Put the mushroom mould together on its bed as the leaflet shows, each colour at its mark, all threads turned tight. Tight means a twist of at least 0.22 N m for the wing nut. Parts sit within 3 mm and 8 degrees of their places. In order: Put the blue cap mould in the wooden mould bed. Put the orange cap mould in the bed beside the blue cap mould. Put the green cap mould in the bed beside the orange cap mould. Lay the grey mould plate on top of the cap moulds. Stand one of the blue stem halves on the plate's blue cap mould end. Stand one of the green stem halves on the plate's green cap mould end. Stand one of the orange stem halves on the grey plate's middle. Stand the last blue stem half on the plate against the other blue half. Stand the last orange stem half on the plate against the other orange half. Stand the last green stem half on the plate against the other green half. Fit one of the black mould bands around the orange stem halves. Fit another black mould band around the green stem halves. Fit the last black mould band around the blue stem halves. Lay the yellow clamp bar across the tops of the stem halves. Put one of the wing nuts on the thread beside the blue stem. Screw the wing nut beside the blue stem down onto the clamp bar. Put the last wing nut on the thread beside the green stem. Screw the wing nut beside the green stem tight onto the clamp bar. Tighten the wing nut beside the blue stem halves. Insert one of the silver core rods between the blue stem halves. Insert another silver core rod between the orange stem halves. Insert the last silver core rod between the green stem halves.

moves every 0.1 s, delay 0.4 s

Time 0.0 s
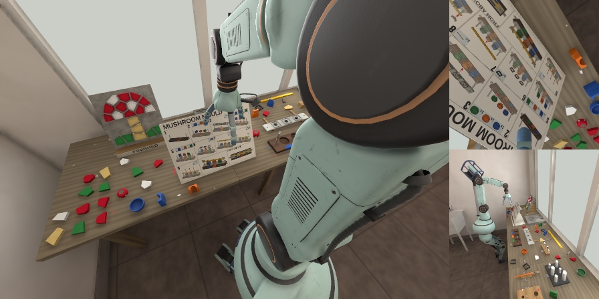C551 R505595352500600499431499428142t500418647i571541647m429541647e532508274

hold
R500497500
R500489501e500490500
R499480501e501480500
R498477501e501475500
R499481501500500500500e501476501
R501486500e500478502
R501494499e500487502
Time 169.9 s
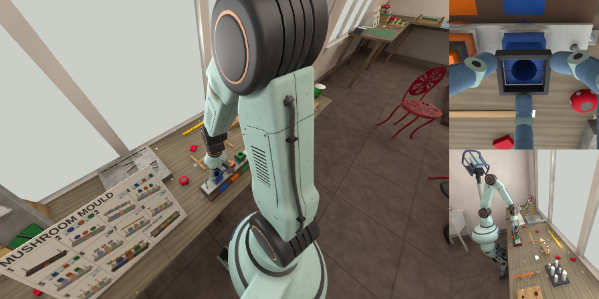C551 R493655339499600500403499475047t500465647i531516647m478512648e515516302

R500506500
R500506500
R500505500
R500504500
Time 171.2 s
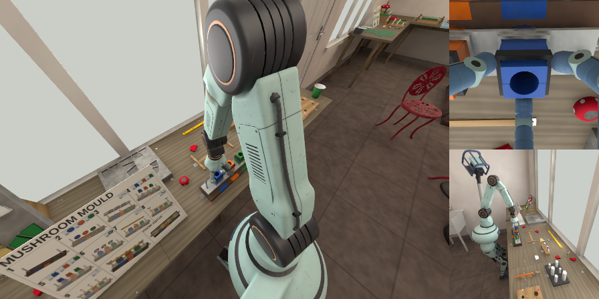C551 R493660339499600499403499476050t500464647i532518647m477513648e513519307

Rt500499499i502502499m490506499
hold
Rt500502500i499500500m499501500
R500498500
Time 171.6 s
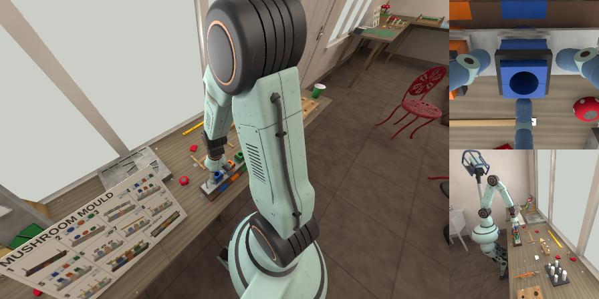C551 R493660339499600499403499476066t500456647i537521647m469518647e513519307

R500490500
R500480500
R500470500
R500467499
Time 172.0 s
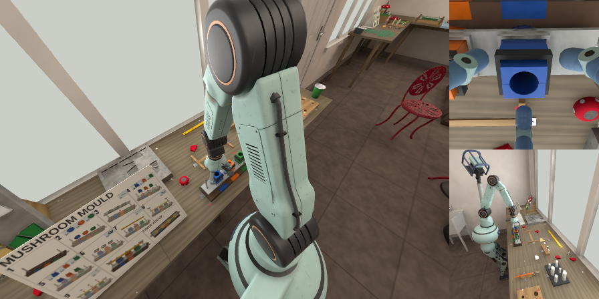C551 R493660339499600499403499476071t500457646i538522646m462522647e513519307

R500478499
R500493500
hold
hold
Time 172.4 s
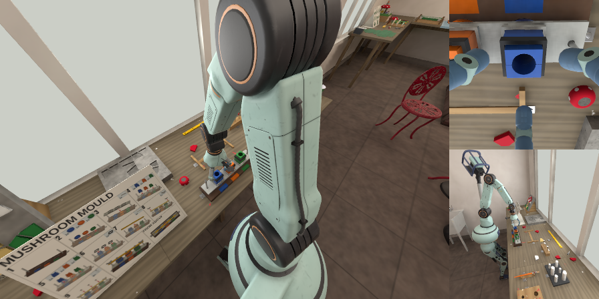C551 R493650339499600499403499476070t500457646i537521647m462522647e517515300

R500500500
Rt500494502i505503502m496503502
Rt500483503i516509503m485509503
Rt500471502i526515501m474515501
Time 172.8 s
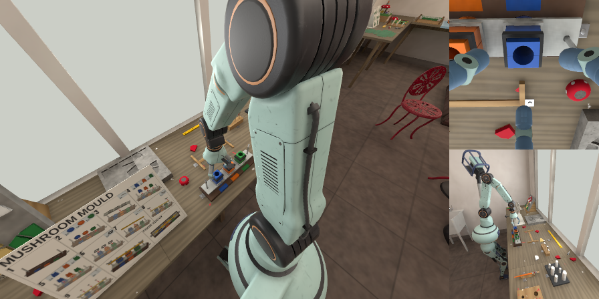C551 R493646339499600499403499476070t500457646i537521647m462522647e520513295

Rt500468498i527516498m473516498
Rt500479497i519511497m481511497
Rt500489498
Rt500496499
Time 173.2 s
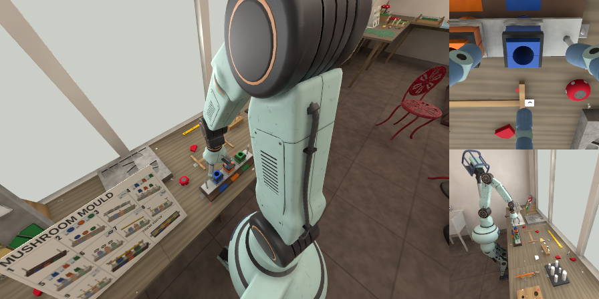C551 R493646339499600499403499476093t500445649i547527649m453527650e520513295

Rt500499500
R500499500t500506500i495497500m504497500
R500493500t500513500i490494500m510494500
R500486500500499500500i490495500
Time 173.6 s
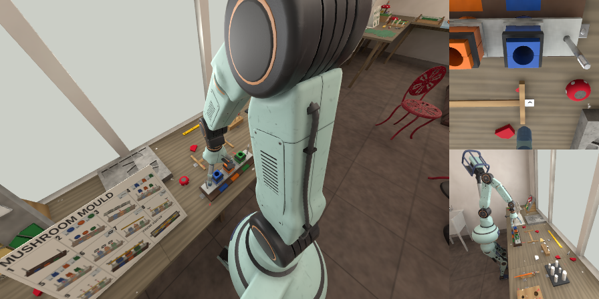C551 R493646339499600499403499476142t500419647i570540647m430540647e520513295

R500483500t500509499i491495499m508495499
R500484500t500506499i491495499m509495499
R500491500t500505500i491495500m509495500
R500497500t500506500i490494500m510494500
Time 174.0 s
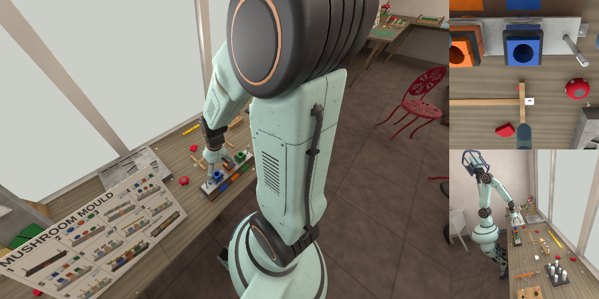C551 R493644339499600499403499476130t500427647i563536647m437536647e520512294

Rt500507500i489494500m510494500
Rt500508500i490494500m510494500
Rt500508500i490494498m510494499
Rt500508500i490494494m510494495 B500499500
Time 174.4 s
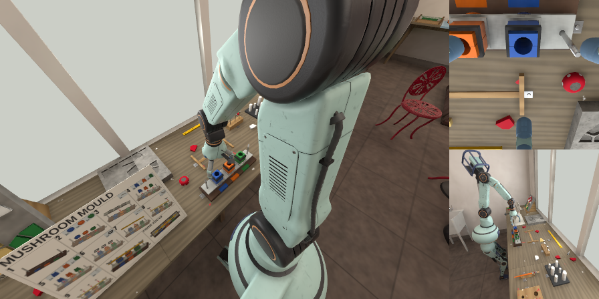C551 R493639339499600499403499475108t500435647i552530647m447530647e523511290

Rt500508500i490494491m510494492 B501496500
Rt500508500i489493488m512493487 B501493500
Rt500512495i491495491m510495490 B501490500
Rt500512491i497498495m504498494 B502487499
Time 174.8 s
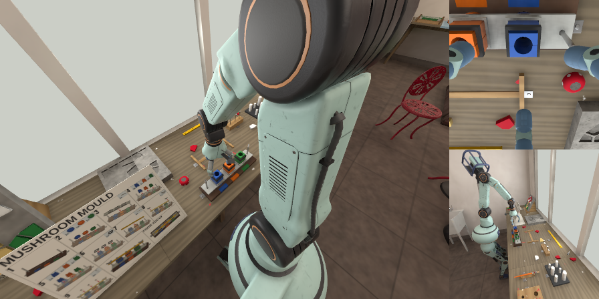C551 R493639339499600499403499475082t500445647i539523646m459523646e523511290

Rt500512489i498499499m502499499 B503484499
Rt500511492i499500500m501499500 B503482499
Rt500509499i492496497m508495497 B503479500
Rt500495504i499500500m501499500 B503477499
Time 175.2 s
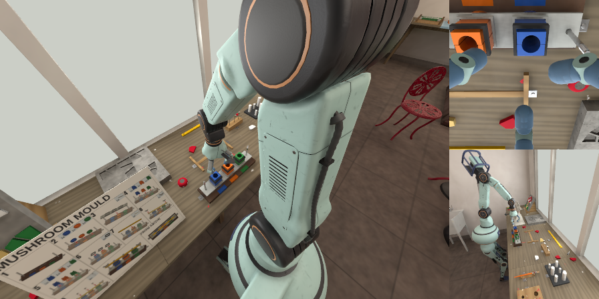C551 R493639339499600499403499475053t500458644i527515633m473515633e523511289

Rt500497500 B504474499
Rt500501495m497502501 B505472499
Rt500505495i499499499m501500499 B505471499
Rt500509495i489493493m511494493 B505469499
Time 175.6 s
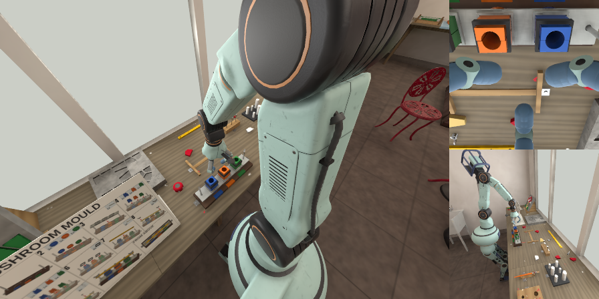C551 R493639339499600499403499475038t500471636i523513632m477513632e522511289

Rt500499500i501500500m499501500 B505466499
Rt500499500 B505465499
B505464499
B506463498
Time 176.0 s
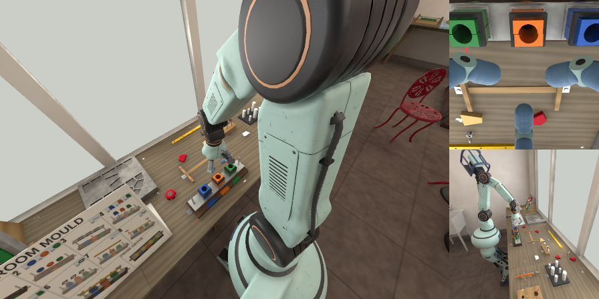C551 R493639339499600499403499475040t500470633i523514632m477514632e522511288

B506462498
B506461499
B506460499
B506460499
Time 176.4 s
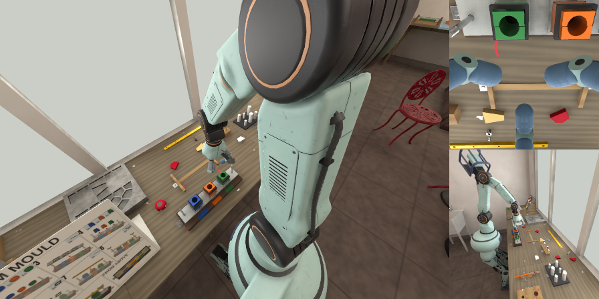C551 R493639339499600499403499475041t500471633i524514632m476514632e522511288

B506460498
B506460498
B506461499
B506462499
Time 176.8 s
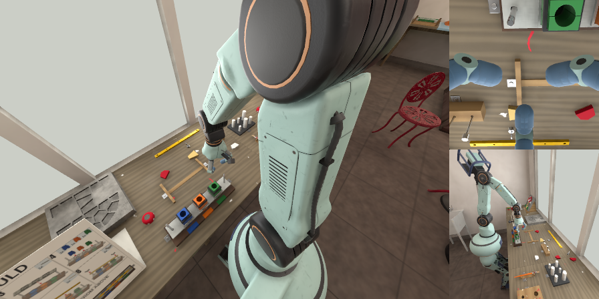C551 R493639339499600499403499475042t500471632i525514632m475515632e522511288

B506463499
B506464499
B506465499
B505466498
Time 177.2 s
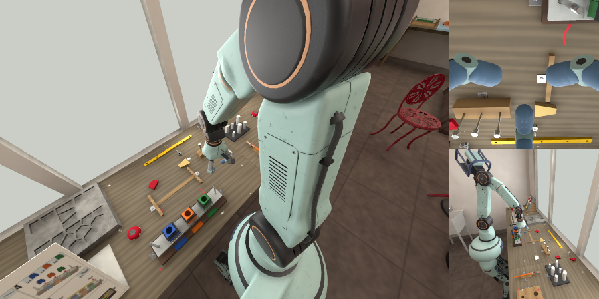C551 R493639339499600499403499475042t500471632i525514632m475515632e522511288

B505468498
B505470499
B504472499
B504474499
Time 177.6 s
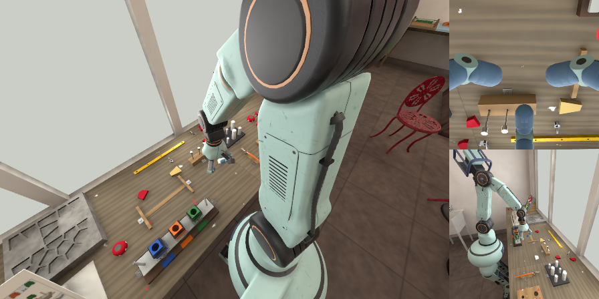C551 R493639339499600499403499475042t500471632i525514632m475515632e522511288

B504477499
B503480500
B503481500
B502484499
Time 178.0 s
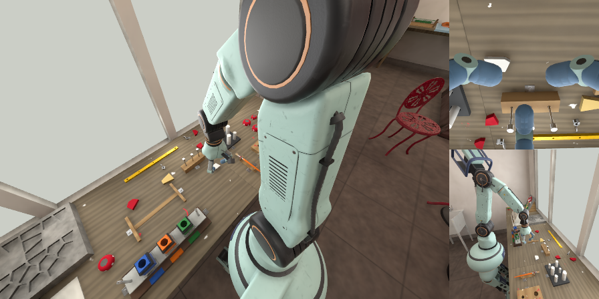C551 R493639339499600499403499475042t500471632i525514632m475515632e522511288

B502487499
B502490500
B501493500
B501496500
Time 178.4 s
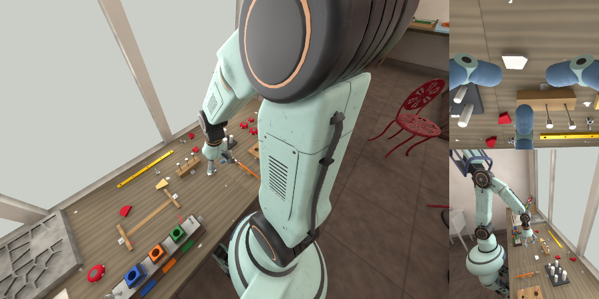C551 R493639339499600499403499475042t500471632i525514632m475515632e522511289

hold
hold
R489501502
R478502504
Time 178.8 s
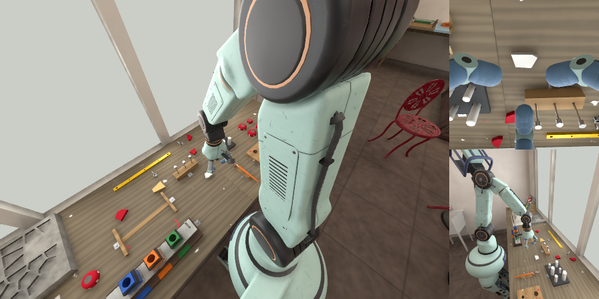C551 R493639339499600499403499475042t500471632i525514632m475515632e523511289

R465504507
R454505508500499500500
R448506509
R446506510
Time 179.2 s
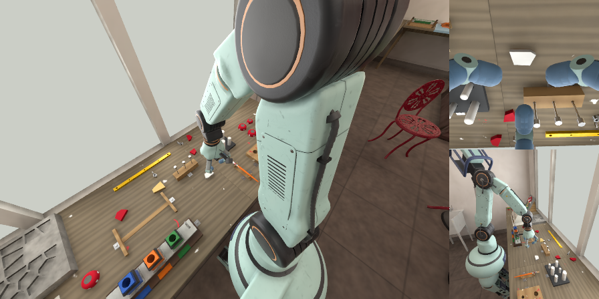C551 R490639339499600499403499475042t500471632i525514632m475515632e522511291

R447506510
R445506510
R445506510500499501500
R446506509
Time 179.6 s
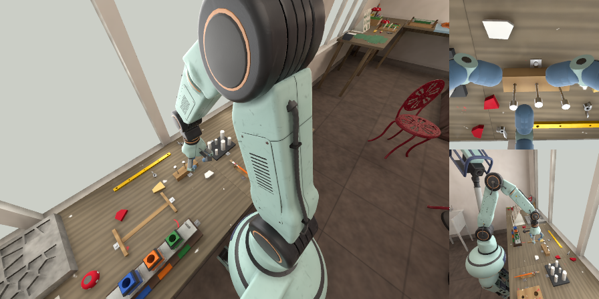C551 R470641343500600499403500474042t500471632i525514632m475515632e513515298

R446507509
R447508510501499501500
R447511510
R447515510
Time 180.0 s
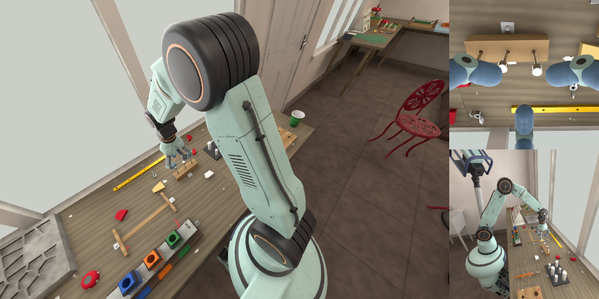C551 R447644347500600499404500473042t500471632i525514632m475515632e499523304

R450519510
R451523509
R454526509
R458526508
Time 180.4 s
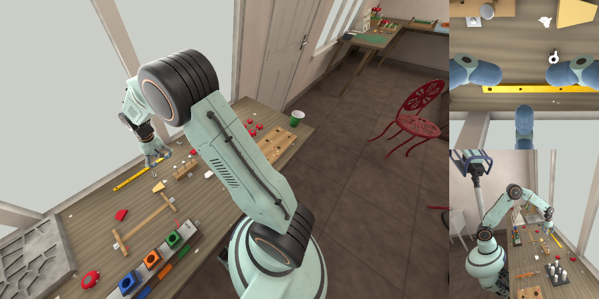C551 R423648350500600499404500472042t500471632i525514632m475515632e485535310

R467522506501499501500
R478516505
R489508503
R497502501500500500500
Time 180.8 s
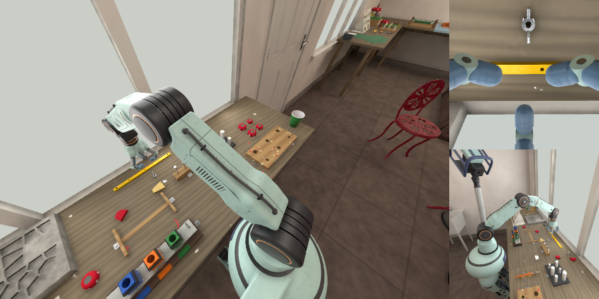C551 R402658354500600499404500472042t500471632i525514632m475515632e471554314

hold
R500500500
R500502500
R499509500
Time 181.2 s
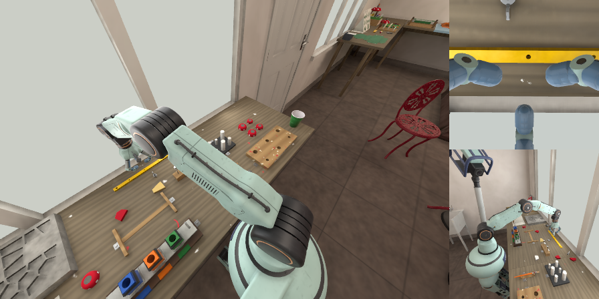C551 R394664355500600500404500472042t500471632i525514632m475515632e464567316

R499518500
R498526499
R498530499500501501500
R498527499
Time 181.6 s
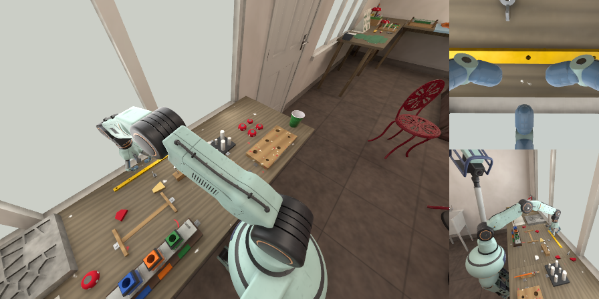C551 R394664355500600500404500472042t500471632i525514632m475515632e464568316

R499521500
R500517500
R500515500
R500509500
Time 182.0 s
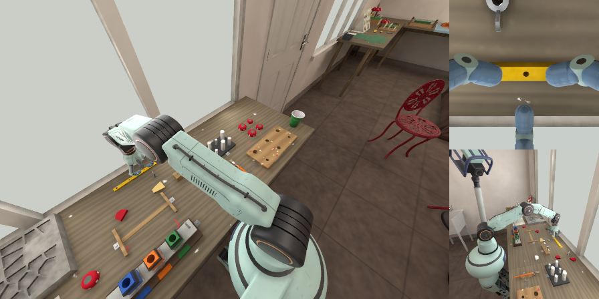C551 R393676355500600500404500472042t500471632i525514632m475515632e462574317

R500503500
hold
hold
R500501500
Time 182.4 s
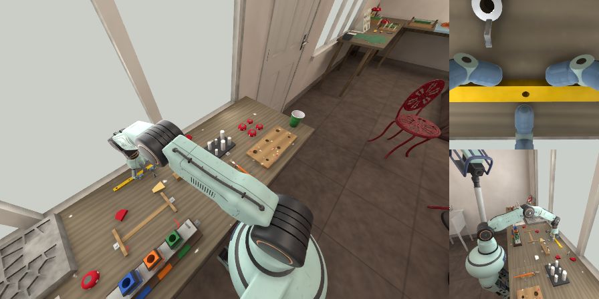C551 R393683355500600500404500473042t500471632i525514632m475515632e460579317

R500504500
R500500500
hold
hold
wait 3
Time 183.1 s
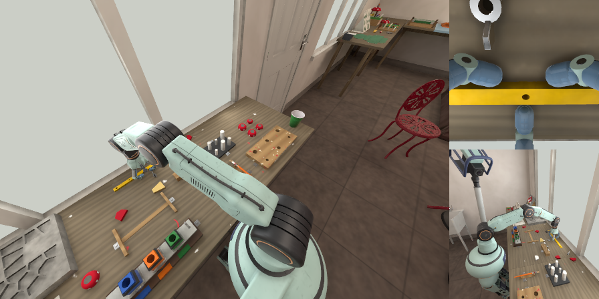C551 R393683355500600500404500473042t500471632i525514632m475515632e460580317

Rt500504500i498499500m501499500
Rt500507500i496498500m504498500
R500501500
Ri496498500m504498500
Rt500502500i496498500m504497500
hold
Rt500502500i496498500m504497500
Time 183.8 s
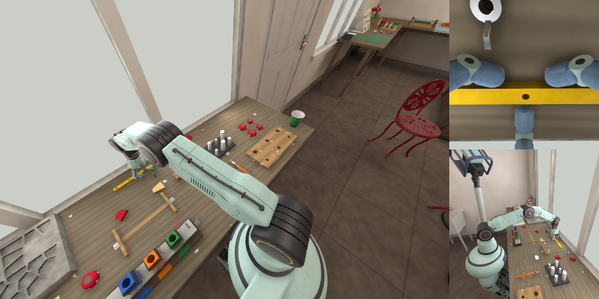C551 R393683355500600500404500473038t500474632i524514632m476514632e460580317

Rt500503500m504498500
Ri496498500m499500500
Rt500498500i496498500m499501500
Ri496498500
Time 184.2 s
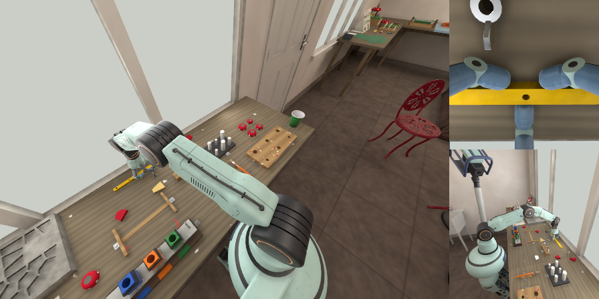C551 R393683355500600500404500473028t500478632i519511632m481511632e460580317

Ri496498500
Ri496498500
Ri495498500
Rt500503499i498499498m503498498
Rt500505498i495498496m506497497
Rt500507497i493497494m509495495
hold
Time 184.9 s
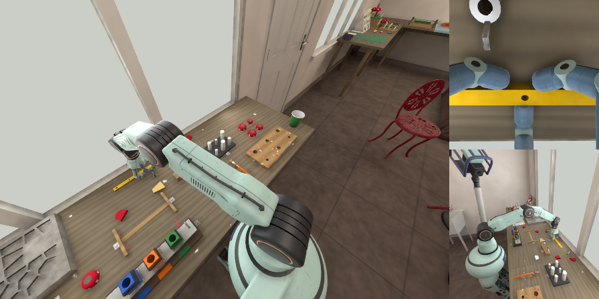C551 R393683355500600500404500472025t500477632i514508633m480511633e460580317

Rt500503499i493498496
hold
hold
R500501500
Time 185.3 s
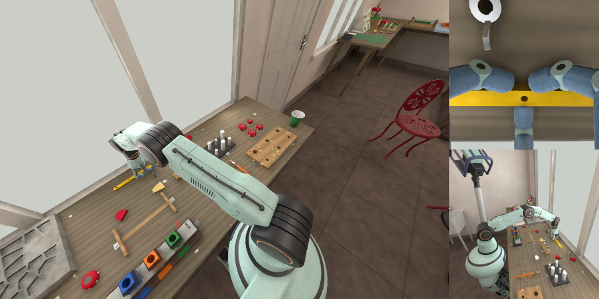C551 R393683355500600500404500472019t500482631i513505631m481510632e460580317

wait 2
R501491499
R502479496
R505467488
R510460479
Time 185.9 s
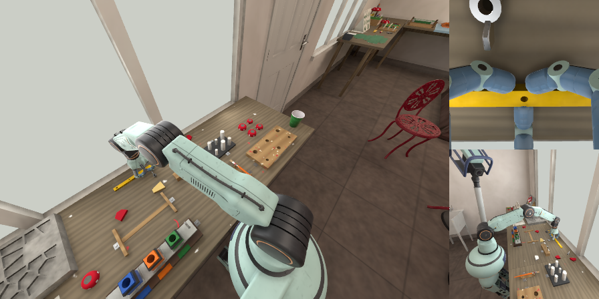C551 R393684355500600500404500473018t500483631i512503630m481510632e460580317

R513456472
R515458467i495501498
R518465462
R520472458
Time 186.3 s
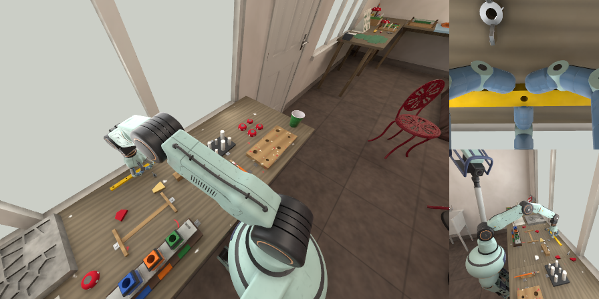C551 R395673351499600500404500472018t500483631i512503630m481510632e462572315

R522478454
R523484452i494501497
R523489451
R523492450
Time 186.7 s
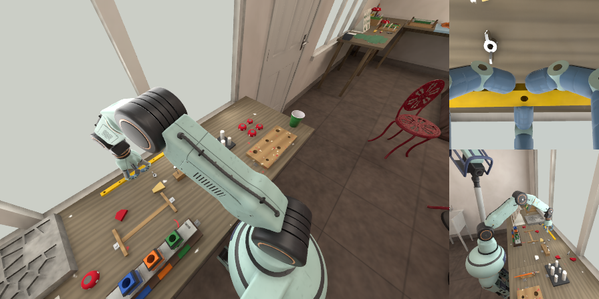C551 R402657336499600500404499473018t500483631i512503630m481510632e469550307

R523494450
R523496450
R524498450
R524498449
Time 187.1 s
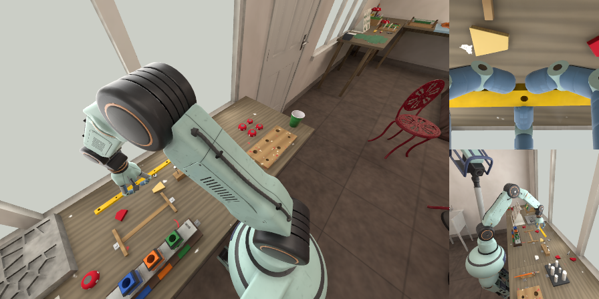C551 R412651316499600501404499473018t500483631i512503630m481510632e477535296

R523498450
R523498451
R523498451
R523497451
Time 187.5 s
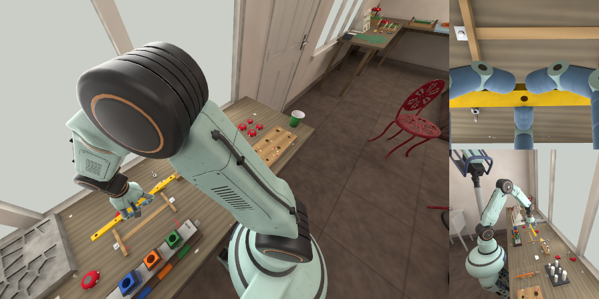C551 R423649294499600501404500473018t500483631i512503630m481510632e484526287

R522498452
R521499454
R516501466
R509503479
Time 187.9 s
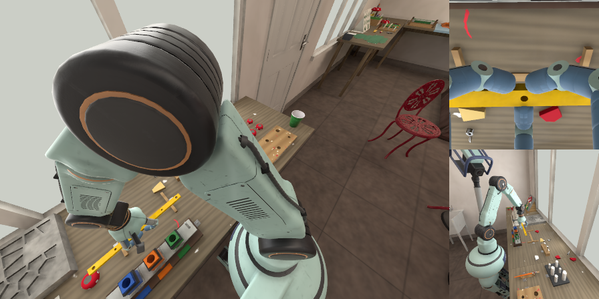C551 R434649273500600501404500473018t500483631i512503630m481510632e490521278

R504503489
R502501496
R501500498
R500500499499500500500
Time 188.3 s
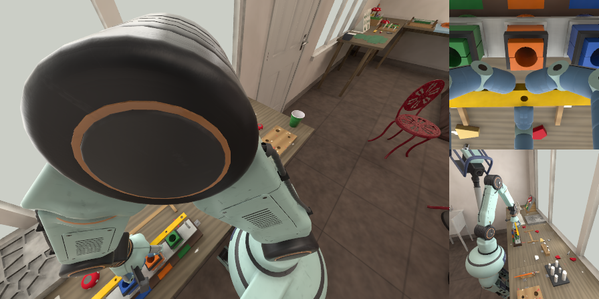C551 R442649256499600501404500472018t500483631i512503630m481510632e495518271

Ri494502497
hold
R500499500
hold
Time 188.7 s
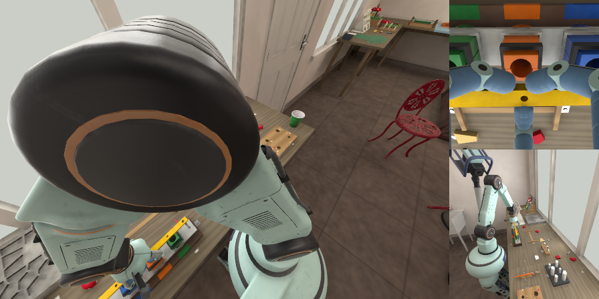C551 R443649254500600500404500473018t500483631i512503630m481510632e494518269

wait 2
R501501500500500499500
R502503500498500498500
R503504500497500497500
R503503500497500497500
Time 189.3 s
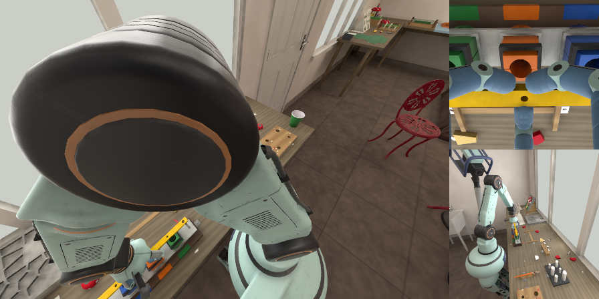C551 R443649254500600500404500473018t500483631i512503630m481510632e494518270

R501503500
R500503500
R499502501
R499501501
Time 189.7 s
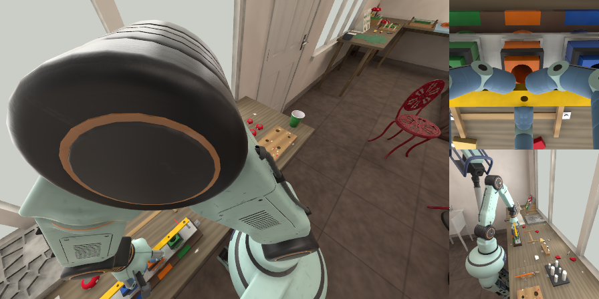C551 R444651254503600497404502472018t500483631i512504630m481510632e493519270

R499502501
R499502501t500501499
R500502501
R500502500
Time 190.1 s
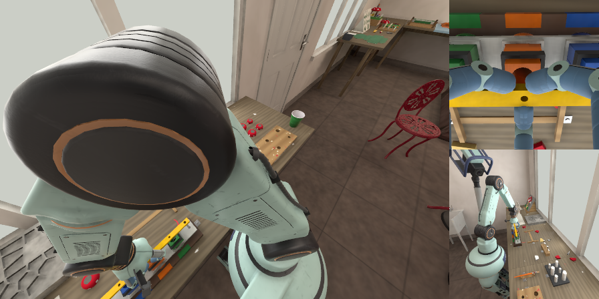C551 R444652254504600496404503473018t500483631i512504630m481510632e492520270

hold
R500502500
R501502500
R501502500
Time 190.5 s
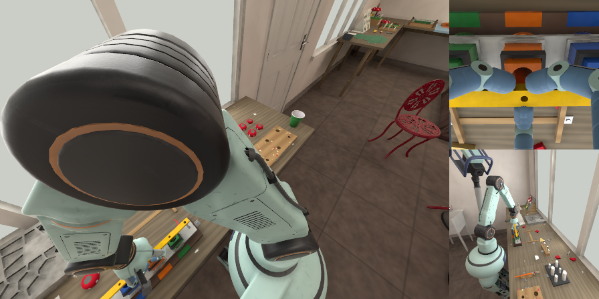C551 R444653254504600496404503473018t500483631i512504630m481510632e491520270

hold
hold
Ri493502497
hold
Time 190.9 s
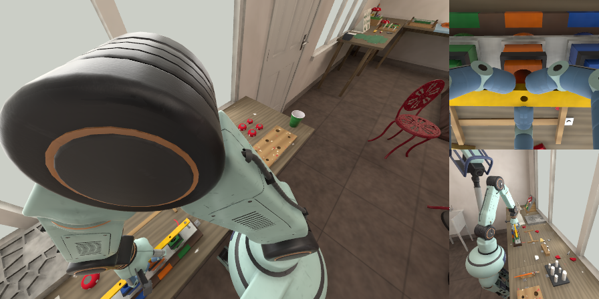C551 R444654254504600496404503473018t500483631i512504630m481510632e490520270

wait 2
R499499500500501500500
hold
R500500500501501500500
R500500500501501499500
hold
R500499500501500499500i493502496
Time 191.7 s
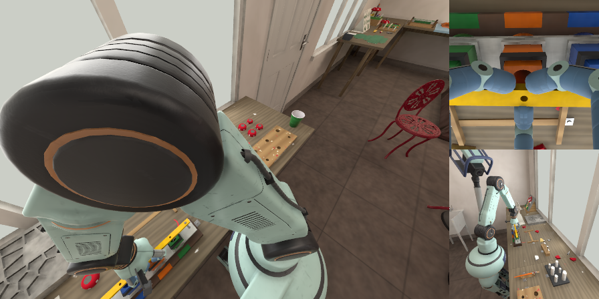C551 R444654254504600496404503473018t500483630i512504630m481510632e490521270

hold
hold
hold
R500500500501500499500
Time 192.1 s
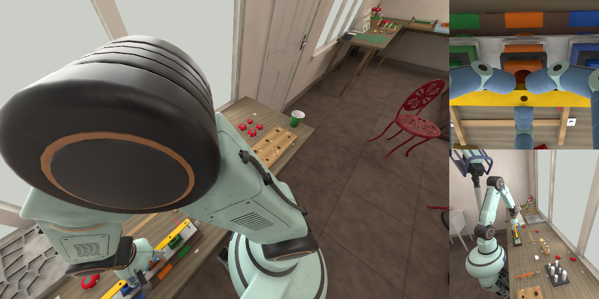C551 R444654254505600497404504474018t500483630i512504630m481511632e490521270

hold
Rm508495496
hold
hold
R500503500
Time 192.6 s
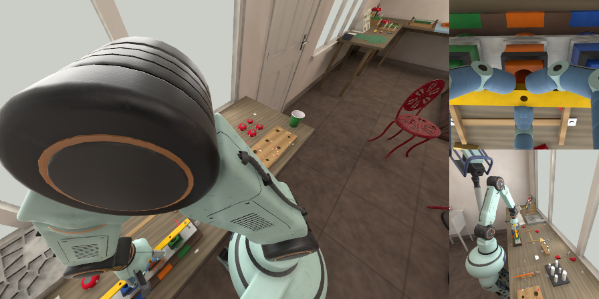C551 R444654254506600498404505474018t500483630i512504630m481511632e489521269

R500506500501500500500
R500507500
R500507499501500499500
R501508500502500499500
